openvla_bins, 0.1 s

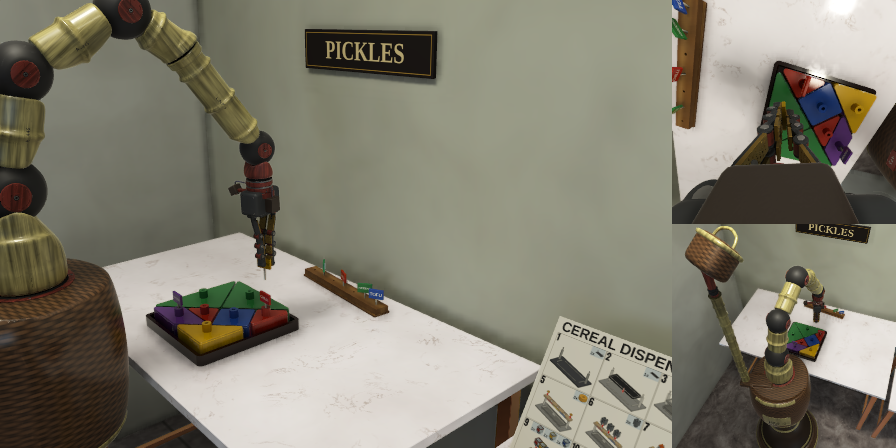R -178 85 1611, 2 95 32, -53 28 -80, 5. Base. Camera 757, -1 -95 -31

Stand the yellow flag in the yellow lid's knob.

116 133 114 128 135 130 0 128 128 128
